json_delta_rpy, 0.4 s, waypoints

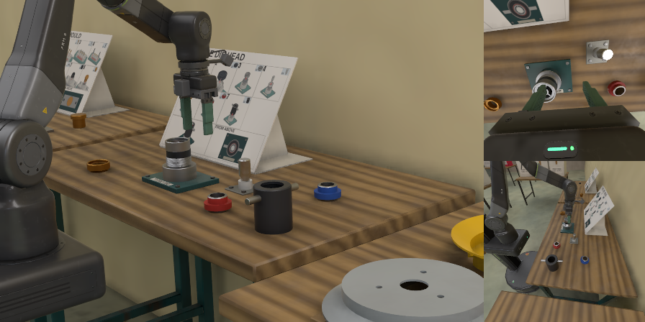R 564 149 138, 0 0 -100, 0 -100 0, 72. Base. Camera -432 -1356 523, 58 78 -25, 80 -60 -4

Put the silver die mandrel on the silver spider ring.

{"arm": {"position": {"x": 48.9, "y": -107.9, "z": -38.7}, "rotation": {"roll": -0.1, "pitch": 0.1, "yaw": 0.0}}, "base": {"forward": 0.1, "left": 0.3, "turn_left": 0.0}}
